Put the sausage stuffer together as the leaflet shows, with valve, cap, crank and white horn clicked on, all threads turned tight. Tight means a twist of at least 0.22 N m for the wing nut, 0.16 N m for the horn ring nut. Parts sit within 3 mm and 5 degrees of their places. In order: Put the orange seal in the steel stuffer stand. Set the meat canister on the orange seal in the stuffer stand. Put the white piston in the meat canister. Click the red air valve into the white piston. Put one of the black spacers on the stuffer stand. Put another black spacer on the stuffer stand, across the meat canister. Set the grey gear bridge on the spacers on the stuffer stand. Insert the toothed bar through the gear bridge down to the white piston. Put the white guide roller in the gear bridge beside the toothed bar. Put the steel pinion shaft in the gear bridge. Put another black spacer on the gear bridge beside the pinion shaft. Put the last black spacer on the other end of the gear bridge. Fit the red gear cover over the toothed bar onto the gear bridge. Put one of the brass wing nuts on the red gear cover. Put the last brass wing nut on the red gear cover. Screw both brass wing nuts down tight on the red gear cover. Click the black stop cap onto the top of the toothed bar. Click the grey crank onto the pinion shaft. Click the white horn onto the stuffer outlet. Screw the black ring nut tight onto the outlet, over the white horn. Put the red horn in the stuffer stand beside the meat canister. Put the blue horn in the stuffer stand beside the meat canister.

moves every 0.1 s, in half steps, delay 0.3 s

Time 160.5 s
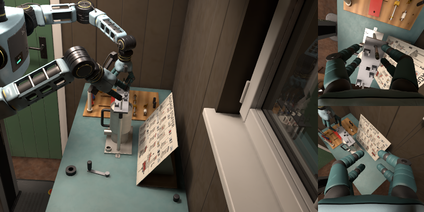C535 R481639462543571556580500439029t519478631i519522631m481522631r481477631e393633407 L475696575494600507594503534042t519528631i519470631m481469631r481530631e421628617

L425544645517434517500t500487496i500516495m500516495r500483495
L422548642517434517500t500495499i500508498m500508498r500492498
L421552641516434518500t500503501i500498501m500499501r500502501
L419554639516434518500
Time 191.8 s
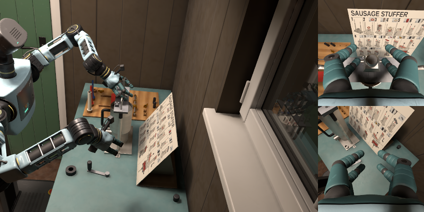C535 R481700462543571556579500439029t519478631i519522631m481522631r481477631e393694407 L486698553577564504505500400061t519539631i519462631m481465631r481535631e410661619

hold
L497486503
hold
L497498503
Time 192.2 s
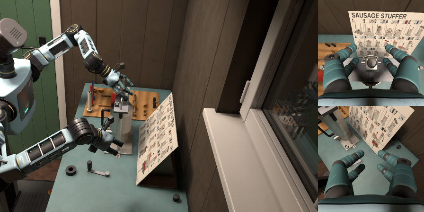C535 R481700462543571556579500439029t519478631i519522631m481522631r481477631e393694407 L487695553577564504505500400061t519539631i519462631m481461631r481539631e410660619

hold
L499494501t500494500i500506500m500506500r500494500
L510468501497498506500t500488500i500512500m500512500r500488500
L523440503493496513500t500488500i500512500r500488500
L538430512486490520500t500488500i500512500m500512500r500488500
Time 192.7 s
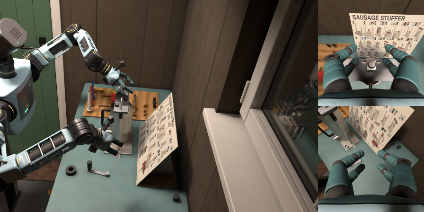C535 R481700462543571556579500439029t519478631i519522631m481522631r481477631e393694407 L487693553577564504505500400061t519539631i519462631m481461631r481539631e409660619

L548442525483482526500t500496499i500507498m500507498r500494499
L556474546476472530500t500485495i500523492m500523492r500478493
L559512566472462534500t500496499i500506498m500507498r500494499
L553554589471452536500t500485495i500521492m500522492r500479492
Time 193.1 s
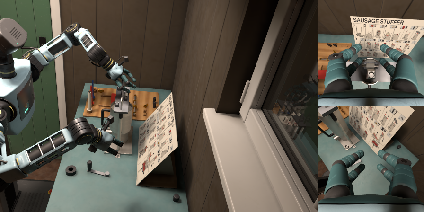C535 R481700462543571556579500439029t519478631i519522631m481522631r481477631e393694407 L490686553572569504507497400037t519526631i519473631m481473632r481527631e410658616

L546588604468444536500t500504503i500494503m500494503r500505503
L532612613471438533500t500505503i500492504m500491504r500507503e520546517
L518624616472436529500m500487505
L504628616475434526500t500504501
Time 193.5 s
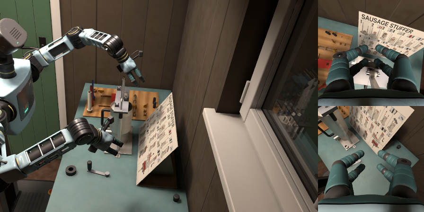C535 R481700462543571556579500439029t519478631i519522631m481522631r481477631e393694407 L499686562557582505528486405012t519516628i519487627m481488627r481514628e414661611

L494630615476434524500r500503501
L487630613476434521500
L480630612478436517500i500499500
L473628613479436516500
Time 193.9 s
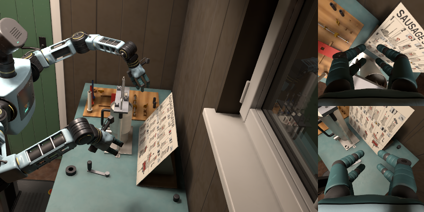C535 R481700462543571556579500439029t519478631i519522631m481522631r481477631e392694407 L503706581539592507562479425024t519520631i519481631m481480631r481519631e417669615

L467626613479434513500
L462624614480434512500
L462620611480436509500
L466602595483446506500
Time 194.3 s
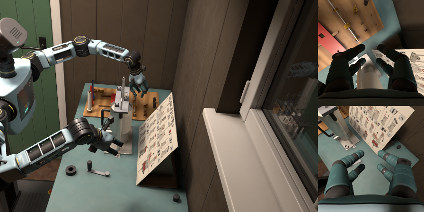C535 R481700462543571556579500439029t519478631i519522631m481522631r481477631e392694407 L501728599526597506588480456026t519521631i519479631m481479631r481521631e415678625

L472580577487456504500
L484548548492474503500
L490524524496486501500
hold
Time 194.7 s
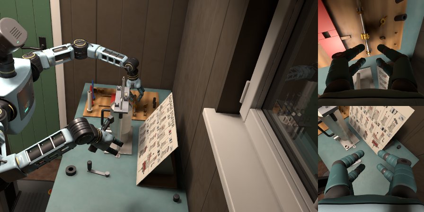C535 R481700462543571556579500439029t519478631i519522631m481522631r481477631e392694407 L495748617518598502598482493026t519521631i519479631m481479631r481521631e410687634

hold
hold
hold
hold
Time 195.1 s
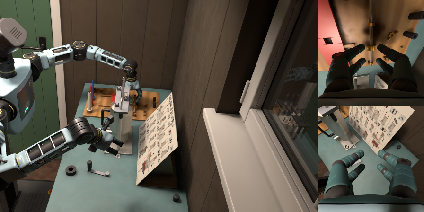C535 R481700462543571556579500439029t519478631i519522631m481522631r481477631e392694407 L493754624517599501598483506026t519521631i519479631m481479631r481521631e408690636

L499498499
L497498497
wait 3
L501520499
L507540499500502500500
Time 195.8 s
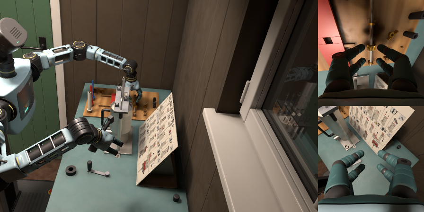C535 R481700462543571556579500439029t519478631i519522631m481522631r481477631e392694407 L493754623517599501598483506026t519521631i519479631m481479631r481521631e408690636

L508552497
L507550499
L506542500
L503536500
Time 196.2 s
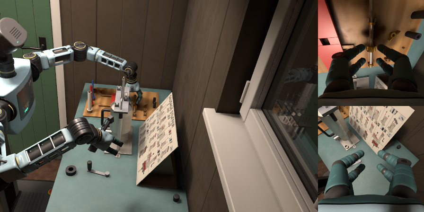C535 R481700462543571556579500439029t519478631i519522631m481522631r481477631e392694407 L493758623517599501598483505026t519521631i519479631m481479631r481521631e409691635

L501522501500500497500
L500512500
hold
hold
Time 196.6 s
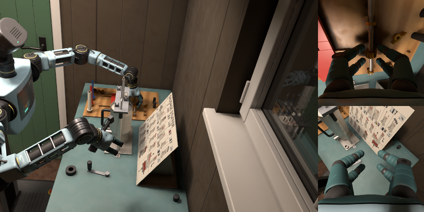C535 R481700462543571556579500439029t519478631i519522631m481522631r481477631e392694407 L495765623517599501599483505026t519521631i519479631m481479631r481521631e411695633

hold
Lt500495500i500505500m500505500r500495500
hold
Lt500495500i500505500m500505500r500495500
Lt500495500i500505500m500505500r500495500
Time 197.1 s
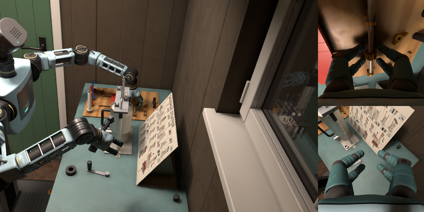C535 R481700462543571556579500439029t519478631i519522631m481522631r481477631e392694407 L495766623517598501598483505026t519521631i519479631m481479631r481521631e411695633

Lt500495500i500505500m500505500r500495500
Lt500495500i500505500m500505500r500495500
Lt500495500i500505500m500505500r500495500
Lt500495500i500503500m500505500r500495500
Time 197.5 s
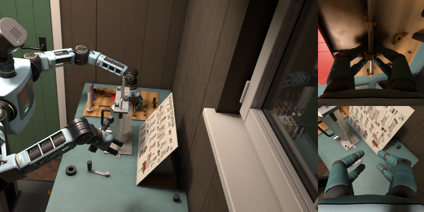C535 R481700462543571556579500439029t519478631i519522631m481522631r481477631e392694407 L495766623517598501598483505013t519514631i519485631m481485631r481515631e411695633

Lt500494497i500509496m500509496r500491496
Lt500482490i500528484m500527484r500473484
Lt500472481i500541468m500541468r500460469
Lt500470479i500543463m500543463r500458464
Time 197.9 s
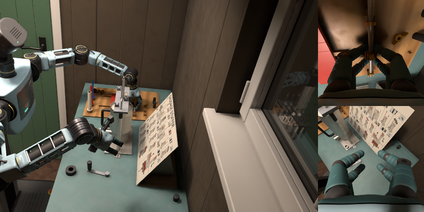C535 R481700462543571556579500439029t519478631i519522631m481522631r481477631e392694407 L495766623518598501598482505007t519511632i519488632m481488632r481511632e411695633

Lt500471480
hold
Lt500472481
hold
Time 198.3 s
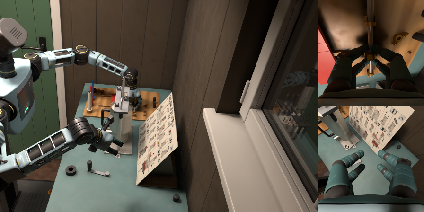C535 R481700462543571556579500439029t519478631i519522631m481522631r481477631e392694407 L495766623517598501598483505002t519508630i519490631m481490631r481509630e411695633

hold
Lt500487494i500514493m500514493r500487493
Lt500486494i500515493r500486493
hold
Li500516492
Lr500486493
Lt500487494r500487493
Lm500515493
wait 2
L497490500e503492497
Re500498503 L497478500e503486497
L497460500
L496452501
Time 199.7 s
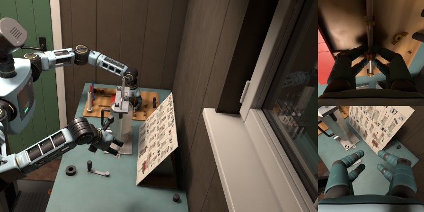C535 R481700462543571556579500439029t519478631i519522631m481522631r481477631e392694407 L495766623517598501598483504004t519508630i519488631m481488631r481509630e411695633

L496458501
hold
hold
hold
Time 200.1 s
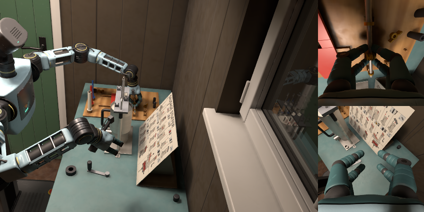C535 R481700462543571556579500439029t519478631i519522631m481522631r481477631e392693407 L495761623518598501598482505004t519507630i519487631m481489631r481509630e410693634

hold
hold
L484470490506522497500
L470440482511548494500
L454400469518570493500
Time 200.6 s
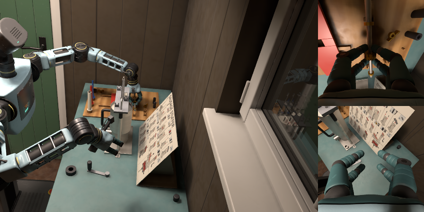C535 R481700462543571556579500439029t519478631i519522631m481522631r481477631e392693407 L495759623517598501598483505004t519507630i519487631m481489631r481509630e410691634

L444374460521582490500
L442356451524590490500
L441348445527592490500
L443348441528592491500e466450512
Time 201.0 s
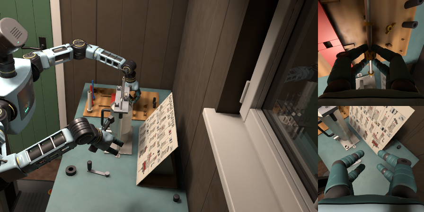C535 R481700462543571556580500439029t519478631i519522631m481522631r481477631e392693407 L492751621520598502597480483004t519507630i519487631m481489631r481509630e406688638

L446350438530592490500e475448503
L447356434531590491500
L448362433532590493500
L450370428534590491500
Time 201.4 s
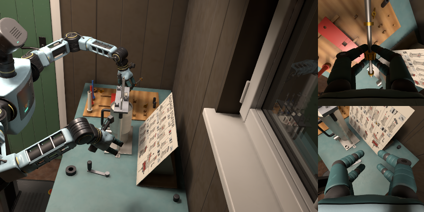C535 R481700462543571556580500439029t519478631i519522631m481522631r481477631e392693407 L483727612528596504574481436004t519507630i519487631m481489631r481509630e398680643

L453378426537590491500
L455386423537588491500
L460396421538588490500
L462408418541586490500e508452466
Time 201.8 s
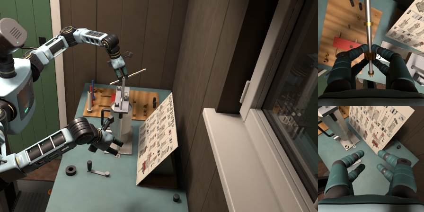C535 R481700462543571556579500439029t519478631i519522631m481522631r481477631e392694407 L475705601535593505531493405004t519507630i519487631m481489631r481509630e395672642

L467418417542586488500e510452462
L472432414542584488500
L476446413545584488500
L485464410545582488500
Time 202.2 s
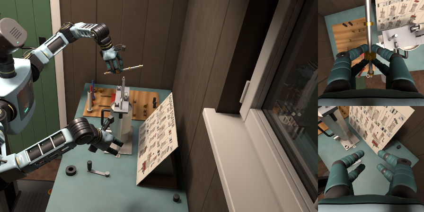C535 R481700462543571556579500439029t519478631i519522631m481522631r481477631e392694407 L469687588543590505482514403004t519507630i519487631m481489631r481509630e396665638

L492480411547582487500
L503504411548580485500
L513530412551578485500
L529560419548572485500e535504461
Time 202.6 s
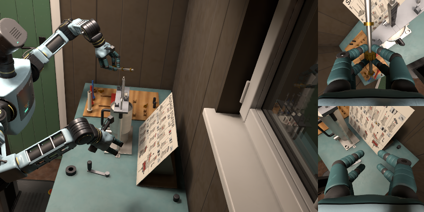C535 R481700462543571556579500439029t519478631i519522631m481522631r481477631e392694407 L465677573551586505441540429004t519507630i519487631m481489631r481509630e399658631

L540584430542564485500e538516467
L538590453530544490500e532522481
L525582474517526494500e524526493
L510556493506512497500e513518501
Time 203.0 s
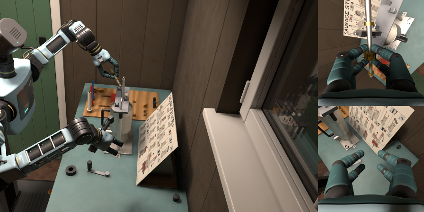C535 R481700462543571556579500439029t519478631i519522631m481522631r481477631e392694407 L468681558560580504423559475004t519507630i519487631m481489631r481509630e404657623

hold
hold
hold
hold
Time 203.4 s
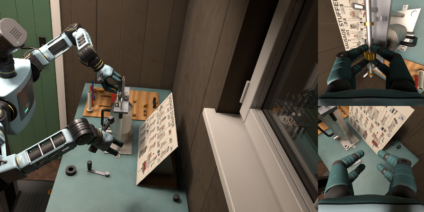C535 R481700462543571556579500439029t519478631i519522631m481522631r481477631e392694407 L473694552564577503423564500004t519507630i519487631m481489631r481509630e409660620

L499498501
hold
hold
L496500501
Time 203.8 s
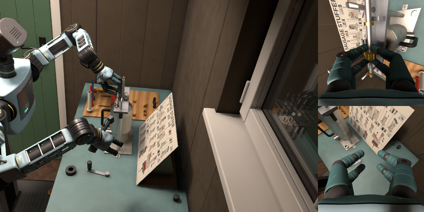C535 R481700462543571556579500439029t519478631i519522631m481522631r481477631e392693407 L473696552564577502423564500004t519507630i519487631m481489631r481509630e409661621

L496504501
L496510501
L496516501
L496518501
L497520503
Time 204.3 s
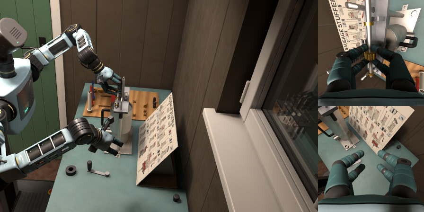C535 R481700462543571556579500439029t519478631i519522631m481522631r481477631e392693407 L473696552564577502423564500004t519507630i519487631m481489631r481509630e409661621

L497520503
L497518503
hold
hold
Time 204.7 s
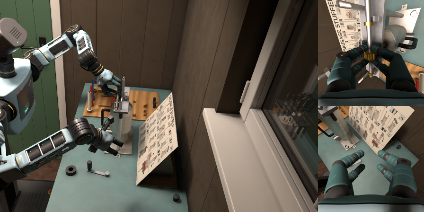C535 R481700462543571556579500439029t519478631i519522631m481522631r481477631e392693407 L473700552564577502423564500004t519507630i519487631m481489631r481509630e409662621

hold
hold
hold
hold
L497500503
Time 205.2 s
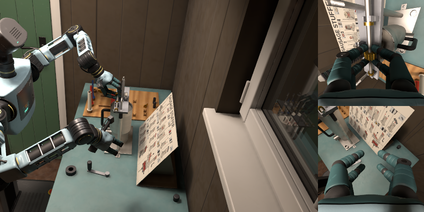C535 R481700462543571556579500439029t519478631i519522631m481522631r481477631e392693407 L473702552564577502423564500004t519507630i519487631m481488631r481509630e410663622

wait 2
Lt500494497i500509496m500508497r500493497
Lt500501500i500501500m500501500r500501500
Lt500502500i500498500m500498500r500502500
Lt500504500i500496500m500496500r500504500
Lt500512500i500490499m500490499r500511500
Lt500514501i500489500m500489500r500512501
Lt500510501i500494500m500493500r500509501
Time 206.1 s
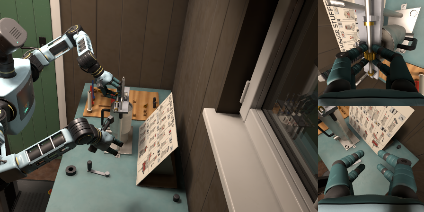C535 R481700462543571556579500439029t519478631i519522631m481522631r481477631e392693407 L473702552564577502423564500008t519509630i519485631m481487632r481511630e410663622

Lt500506501r500505501
Li500501500r500505501
Lr500505501
Lr500506501
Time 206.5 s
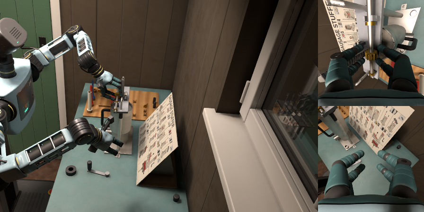C535 R481700462543571556579500439029t519478631i519522631m481522631r481477631e392693407 L473702552564577502423564500030t519522631i519476631m481477631r481519630e410663622

Lr500504501
L489488503r500501500
L473468505499498499500r500499500
L458454517496494499500
